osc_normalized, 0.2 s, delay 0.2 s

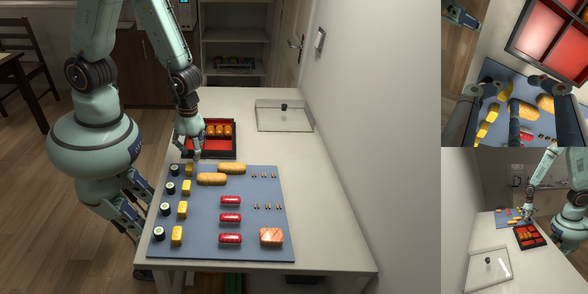R 307 -138 72, 0 1 -100, 100 -4 0, 43, tips 0 -21 147, 30 17 147, -29 17 147. Base. Camera 424 -834 641, -2 79 -62, 100 3 0

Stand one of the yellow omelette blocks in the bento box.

[-0.017, -0.064, -0.017, 0.000, 0.000, 0.000, 0.39, 0.000, 0.000, 0.000, 0.000, 0.000, 0.000, 0.000, 0.000, 0.000, 0.000, 0.000, 0.000]
